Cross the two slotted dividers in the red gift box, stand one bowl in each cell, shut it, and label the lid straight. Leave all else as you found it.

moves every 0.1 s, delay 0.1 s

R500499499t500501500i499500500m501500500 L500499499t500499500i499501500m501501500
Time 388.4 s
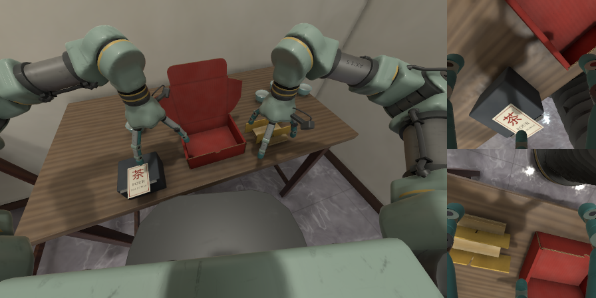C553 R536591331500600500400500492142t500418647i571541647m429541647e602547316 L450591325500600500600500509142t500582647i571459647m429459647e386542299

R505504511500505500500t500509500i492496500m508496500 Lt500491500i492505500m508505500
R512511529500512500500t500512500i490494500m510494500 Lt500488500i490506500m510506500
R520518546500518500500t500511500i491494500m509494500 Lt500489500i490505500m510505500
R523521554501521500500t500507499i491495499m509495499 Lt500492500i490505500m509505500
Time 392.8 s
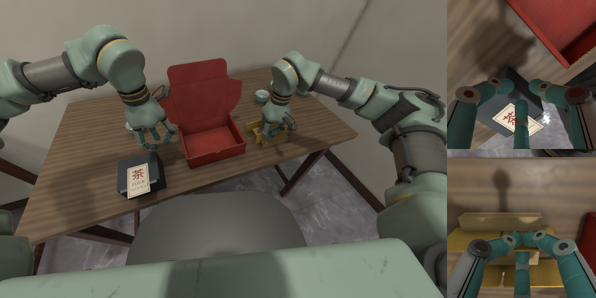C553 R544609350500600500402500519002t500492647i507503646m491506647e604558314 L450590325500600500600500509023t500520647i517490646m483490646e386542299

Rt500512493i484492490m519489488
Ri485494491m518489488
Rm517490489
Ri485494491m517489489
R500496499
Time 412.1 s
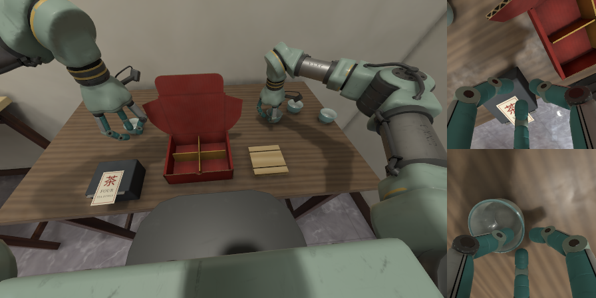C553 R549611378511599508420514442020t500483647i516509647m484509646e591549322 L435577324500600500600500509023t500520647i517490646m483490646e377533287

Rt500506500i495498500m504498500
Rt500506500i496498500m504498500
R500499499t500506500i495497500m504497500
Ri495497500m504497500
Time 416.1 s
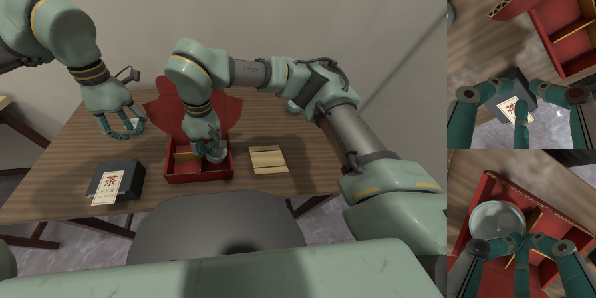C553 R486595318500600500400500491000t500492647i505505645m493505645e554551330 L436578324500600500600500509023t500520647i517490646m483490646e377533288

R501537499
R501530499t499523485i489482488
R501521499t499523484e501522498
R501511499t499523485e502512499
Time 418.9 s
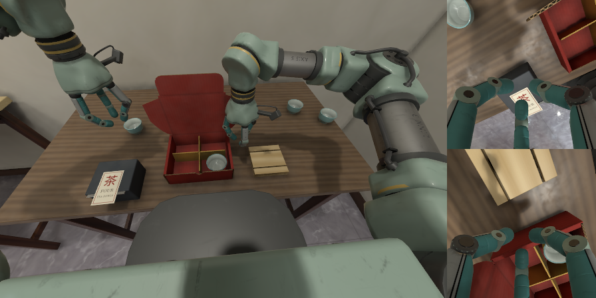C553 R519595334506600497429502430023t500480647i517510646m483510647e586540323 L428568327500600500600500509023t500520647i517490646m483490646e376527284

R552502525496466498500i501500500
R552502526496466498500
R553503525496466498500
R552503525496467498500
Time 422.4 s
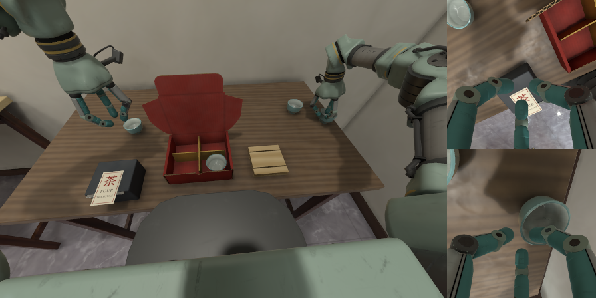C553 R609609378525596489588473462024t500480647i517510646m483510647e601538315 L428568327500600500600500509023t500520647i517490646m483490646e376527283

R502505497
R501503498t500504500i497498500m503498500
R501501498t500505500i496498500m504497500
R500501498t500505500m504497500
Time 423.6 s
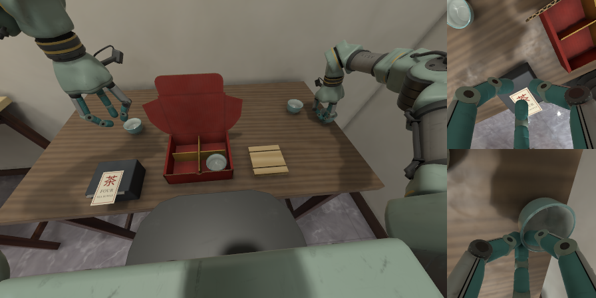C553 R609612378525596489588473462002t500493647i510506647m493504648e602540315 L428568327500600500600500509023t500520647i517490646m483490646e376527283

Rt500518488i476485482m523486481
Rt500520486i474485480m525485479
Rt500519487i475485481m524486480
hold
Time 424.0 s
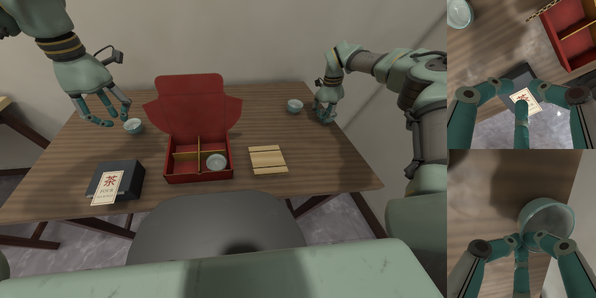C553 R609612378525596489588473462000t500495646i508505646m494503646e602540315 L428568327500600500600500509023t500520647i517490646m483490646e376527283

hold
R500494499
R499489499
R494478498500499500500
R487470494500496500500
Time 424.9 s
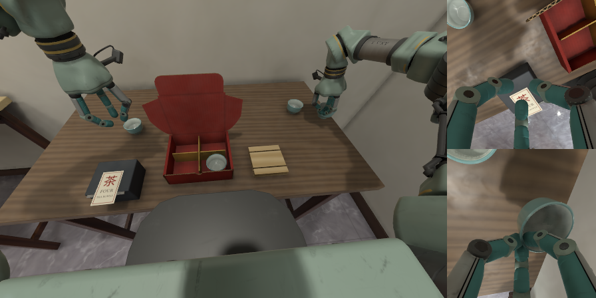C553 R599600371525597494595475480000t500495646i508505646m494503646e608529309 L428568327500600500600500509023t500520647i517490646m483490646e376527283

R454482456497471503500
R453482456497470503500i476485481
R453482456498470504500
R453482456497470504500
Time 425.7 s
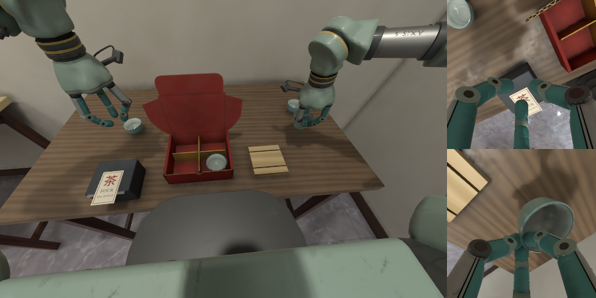C553 R566588341518598504586483549000t500495646i508505646m494503646e614519300 L428568327500600500600500509023t500520647i517490646m483490646e376527284

R452485462498470503500
R450487468497470503500
R447491476498470502500
R444494483499470501500
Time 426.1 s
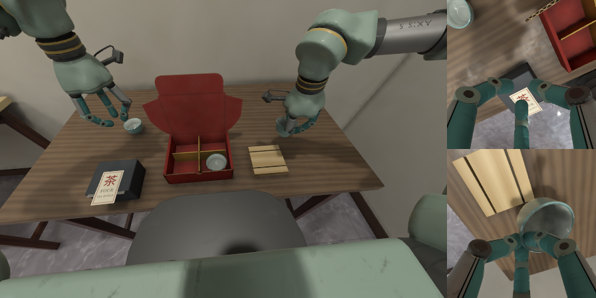C553 R549584330513599507563486576000t500495646i508505646m494503646e607514303 L428568327500600500600500509023t500520647i517490646m483490646e376527284

R441498491501470499500
R438501497502470499500
R437503502502470498500
R436504505502469499500
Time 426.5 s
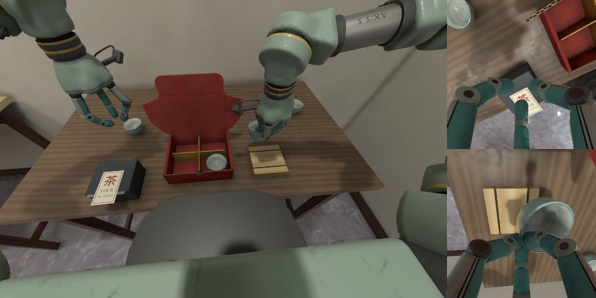C553 R528584328511599513531484594000t500495646i508505646m494503646e590511313 L428568327500600500600500509023t500520647i517490646m483490646e376527284

R437504506502469499500
R437504506502469499500
R437504506502470499500
R437504506502470499500
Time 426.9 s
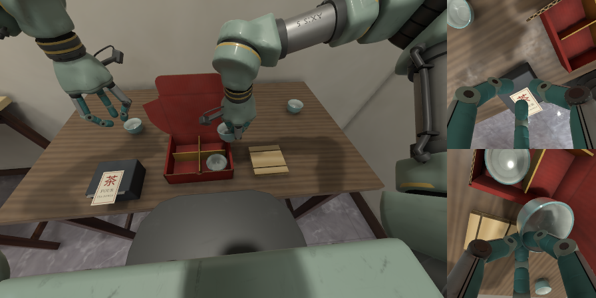C553 R506586331507598518494482598000t500495645i508505646m495503646e569510319 L428568327500600500600500509023t500520647i517490646m483490646e376527284

R437504506502469499500
R438504506503469499500
R438504506503469499500
R440504506502471499500
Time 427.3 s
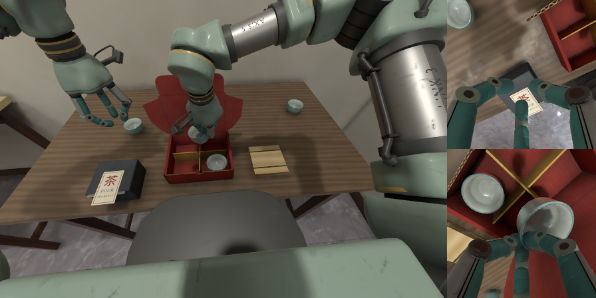C553 R483588334502597522459480589000t500495645i508505646m495503646e550512321 L429568327500600500600500509023t500520647i517490646m483490646e376527284

R457502504502479499500
R478500501501489500500
hold
hold
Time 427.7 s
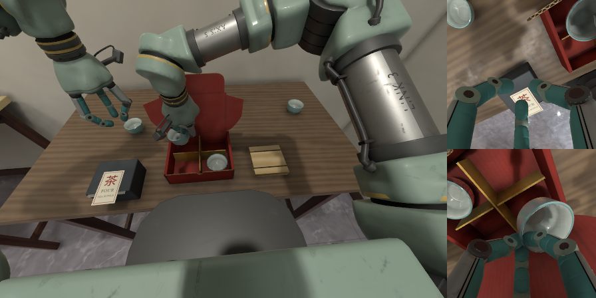C553 R472589335499597523443480579000t500495645i508505646m495504646e541513321 L429568327500600500600500509023t500520647i517490646m483490646e377527284

hold
hold
hold
R501499500
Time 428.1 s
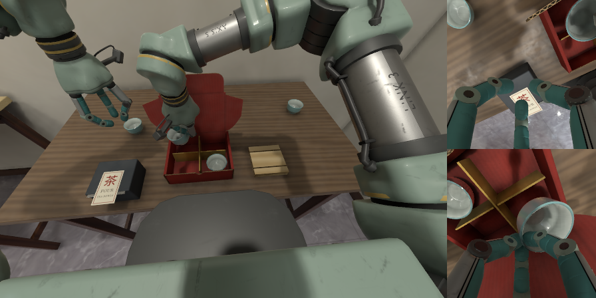C553 R472589335498597523443480579000t500495645i508505646m495504646e541513321 L429568327500600500600500509023t500520647i517490646m483490646e376527284

R502499500
hold
hold
hold
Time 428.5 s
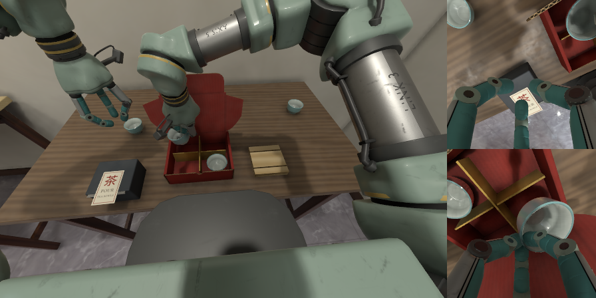C553 R472589335498597523443480580000t500495645i508505646m495504646e541513321 L429568327500600500600500509023t500520647i517490646m483490646e376527284

hold
R501505501
R501513504
R502525505500499500500
R502532504
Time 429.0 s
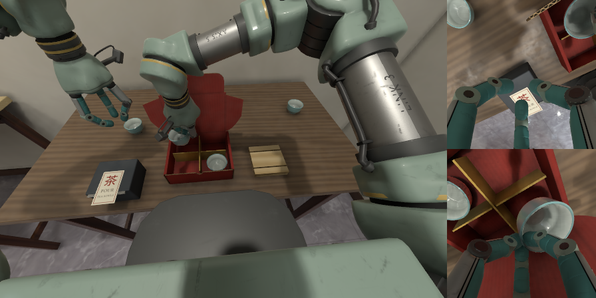C553 R472593337498597523443480579000t500495645i508505646m495504646e541516322 L429568327500600500600500509023t500520647i517490646m483490646e376527284

R501537502
R501536501
R501530500
R501520499
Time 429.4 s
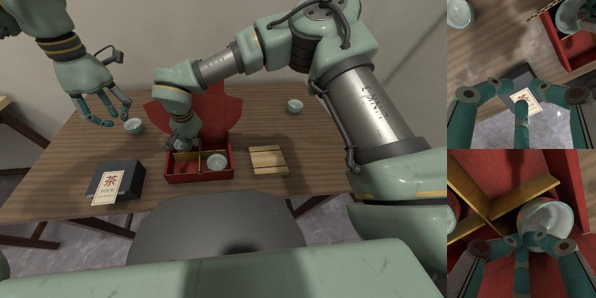C553 R472606337498597523442480579000t500495645i508505646m495504646e539524325 L429568327500600500600500509023t500520647i517490646m483490646e376527284

R501511499
R501506499t500514491i481489487m519489486
R501503499t500505497i493496496m507496496e501510503
R501502499t500499500i501500500m499500500e500507502
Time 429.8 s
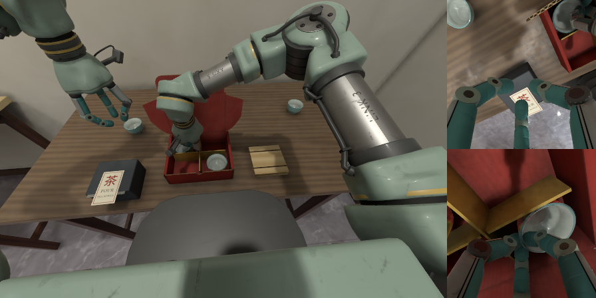C553 R472610338498597523442480579000t500494646i508505646m494503646e539526325 L429568327500600500600500509023t500520647i517490646m483490646e376527284

Rt500498500i502501500m499501500e500507502
Rt500498500i502501500m498502500
Rt500497499i503502499m497502499
Rt500494500i504502500m495503500
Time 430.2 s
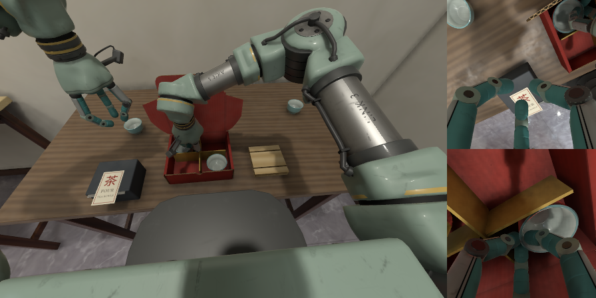C553 R472610337498597523442480579006t500491646i511507646m491505646e539528326 L429568327500600500600500509023t500520647i517490646m483490646e376527284

Ri502501500
Ri500500501
hold
R501498499 L499501501
R501493498 L489512509501497501500
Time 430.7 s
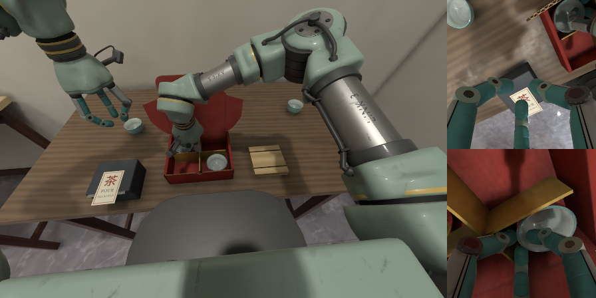C553 R472610337498597523442480579014t500485646i513508647m487507646e539528326 L429568327500600500600500509023t500520647i517490646m483490646e376527284

R502485496 L478524519502494503500
R504471493500502501500 L470534526503491504500
R508457490500504501500 L470537529503491504500
R516446490500511503500 L475537532504491503500
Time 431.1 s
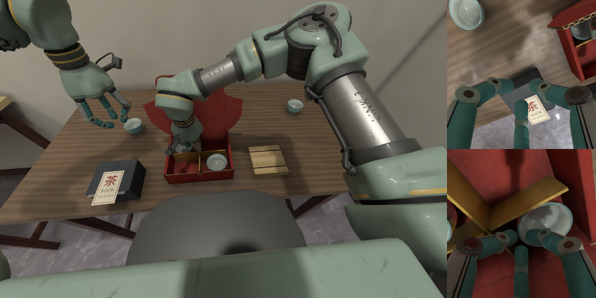C553 R473605336498597523443480580014t500485646i513507647m487507647e541522324 L421577334497600502599502516023t500520647i517490646m483490646e374532283

R526442491499517505500t500495501i504502500m496502500 L481537534504491503500
R532440492499522507500i505503500m496503500 L488537538504491504500
R535440493498523507500t500496500 L494537541504491504500
R535440493498524506500i502501500 L499537543504491504500
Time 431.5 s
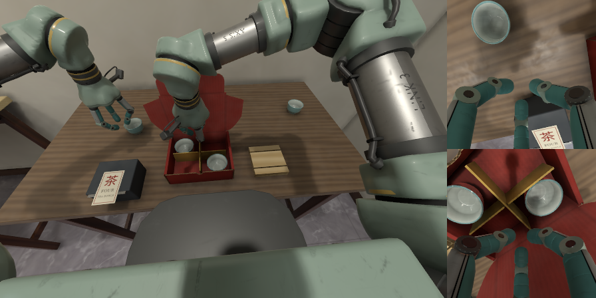C553 R481585333496597523461477589021t500481647i516509647m484509646e554510320 L414590346493600505596505527023t500520647i517490646m483490646e377539288

R534441493498524506500 L501535541505492503500
R534441492498524506500 L502524529504494502500
R534443493499524507500 L502511514
R536450497499524507500
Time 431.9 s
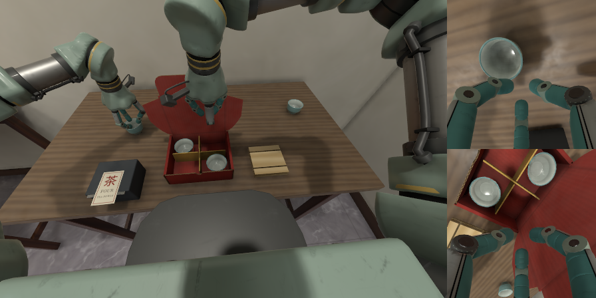C553 R492565331495597522490477597024t500480646i517510647m483510647e567499313 L414602359489599508593507535023t500520647i517490646m483490646e382545295

R537459501499524507500
R535474506498526507500
R532486510497528507500
R530497513496530507500
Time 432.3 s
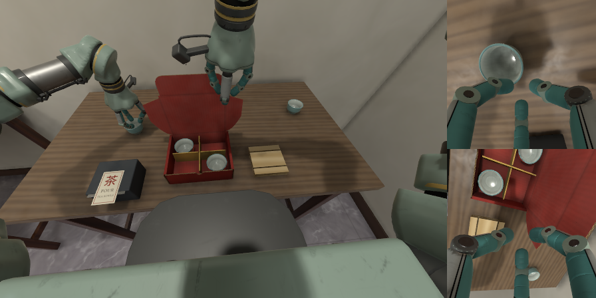C553 R504552332493597523521479595024t500480646i517510647m483510647e579497308 L414602360489599509593507536023t500520647i517490646m483490646e382545295

R529504515496531508500
R529510517496532508500
R530515518497532508500
R531517520497532508500
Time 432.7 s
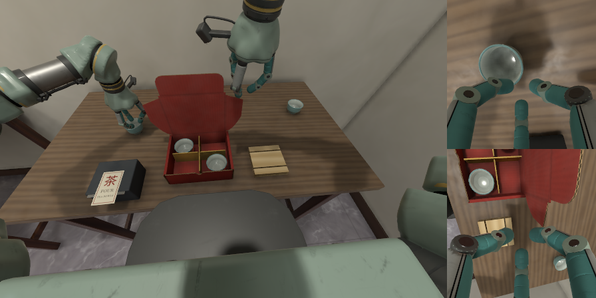C553 R514553337492598520557488581024t500480646i517510647m483510647e588501307 L414602360489599509593507536023t500520647i517490646m483490646e382545295

R531519521497531508500
R530519521497531508500
R530520521497531508500
R530519521497532508500
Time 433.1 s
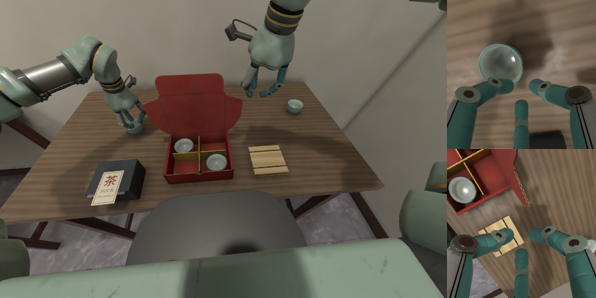C553 R525560345490598520584497554024t500480646i517510647m483510647e597509307 L414602360489599509593507536023t500520647i517490646m483490646e382545295

R531519521496532508500
R530519521496532508500
R530519521497531508500
R530519521497531508500
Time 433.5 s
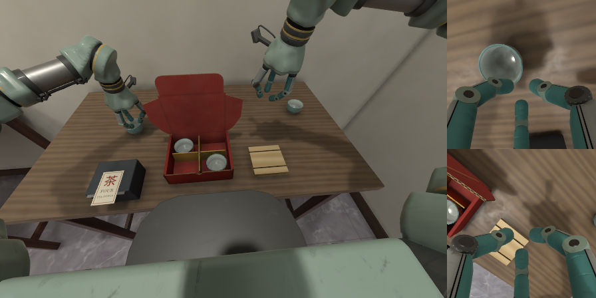C553 R535567353488597519598508518024t500480646i517510647m483510647e604517307 L414602360489599509593507536023t500520647i517490646m483490646e382545295

R531519521497532508500
R530519521496532507500
R530519521495532507500
R530519521495531507500
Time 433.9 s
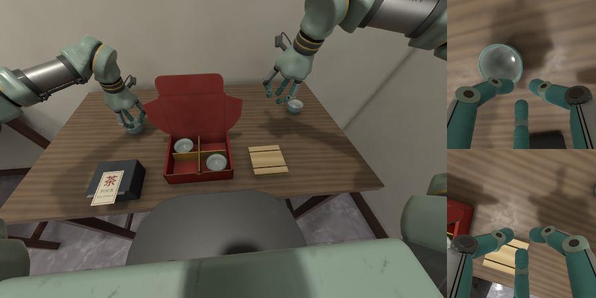C553 R545574360486597520596517480024t500480646i517510647m483510647e609524306 L414602360489599509593507536023t500520647i517490646m483490646e382545295

R530519521495531507500
R530519520494531507500
R530519521494531507500
R530519521494532507500
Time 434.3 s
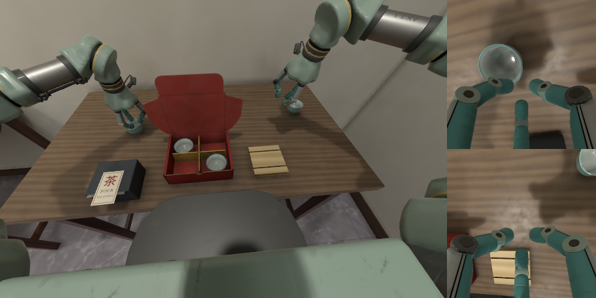C553 R556582368485597518580522445024t500480646i517510647m483510647e612530305 L414602360489599509593507536023t500520647i517490646m483490646e382545295

R529519521495532507500
R529518521495532507500
R529519520495531507500
R530519521495531507500
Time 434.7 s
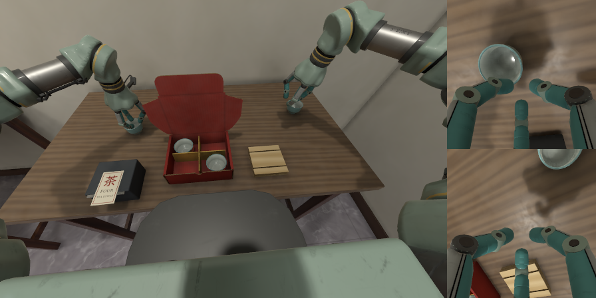C553 R566589376483597517551523417024t500480646i517510647m483510647e613536306 L414602360489599509593507536023t500520647i517490646m483490646e382545295

R530519521495531507500
R530519521494531507500
R529519521494532507500
R529519521494532507500
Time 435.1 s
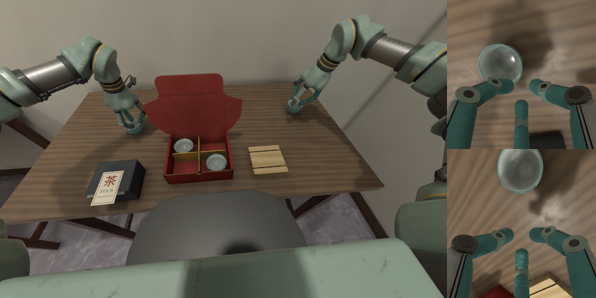C553 R577596383481597517515519403024t500480646i517510647m483510647e612541307 L414602360489599509593507536023t500520647i517490646m483490646e382545295

R528517519495530507500
R520512513497521505500
hold
hold
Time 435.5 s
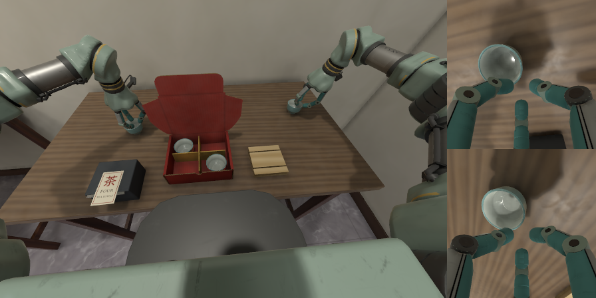C553 R585602390479596517482513403024t500480646i517510647m483510647e610545309 L414602359489599509593507536023t500520647i517490646m483490646e381545294

hold
hold
hold
hold
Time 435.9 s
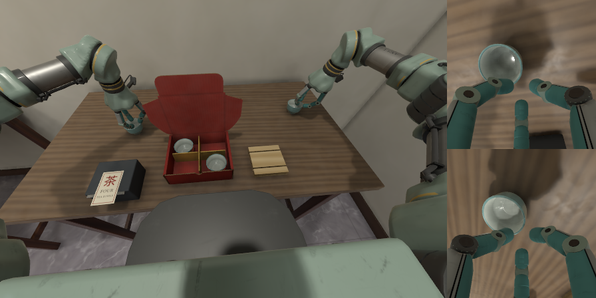C553 R585602390479596518481514403024t500480646i517510647m483510647e610545309 L414602359489599509593507536023t500520647i517490646m483490646e382545294

hold
R498498498
hold
hold
R500498499
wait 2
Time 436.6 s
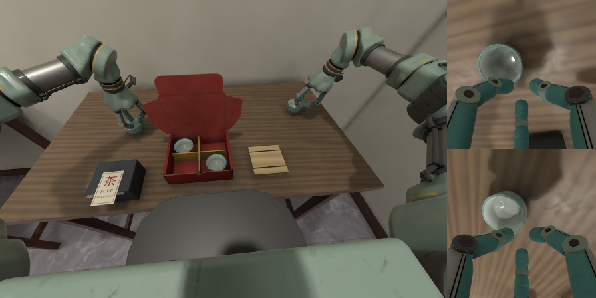C553 R585602390479596518481514403024t500480646i517510647m483510647e610545310 L414602359489599509593507536023t500520647i517490646m483490646e382545294

L498509500
L496518501
L495523501
L496520501
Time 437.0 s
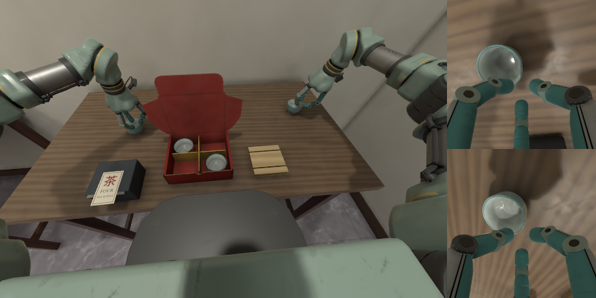C553 R585602390479596518481514403024t500480646i517510647m483510647e610545310 L413606360489599509593507536023t500520647i517490646m483490646e381548295

L497514500500500500500
L499510500
L499506500
L500504500t500496500i497502500m503502500
